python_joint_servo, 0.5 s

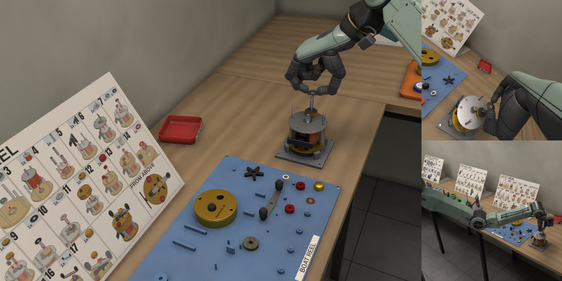R joints 15 49 57 27 -80 -47, 821 -85 141, 0 0 -100, 83 55 0, 8, tips 22 36 129, 24 73 131, 8 53 81, -13 50 72. Torso joints 623. Base. Camera 185 474 635, 73 -33 -60, -47 -88 -8
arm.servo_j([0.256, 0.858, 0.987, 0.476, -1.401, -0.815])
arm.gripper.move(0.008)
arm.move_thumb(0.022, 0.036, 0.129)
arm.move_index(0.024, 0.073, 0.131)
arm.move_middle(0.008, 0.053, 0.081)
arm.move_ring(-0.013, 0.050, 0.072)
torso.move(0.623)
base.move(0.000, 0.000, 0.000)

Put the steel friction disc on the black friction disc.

arm.servo_j([0.255, 0.855, 0.943, 0.484, -1.363, -0.844])
arm.gripper.move(0.000)
arm.move_thumb(0.022, 0.039, 0.128)
arm.move_index(0.024, 0.070, 0.130)
arm.move_middle(0.008, 0.053, 0.082)
arm.move_ring(-0.013, 0.050, 0.073)
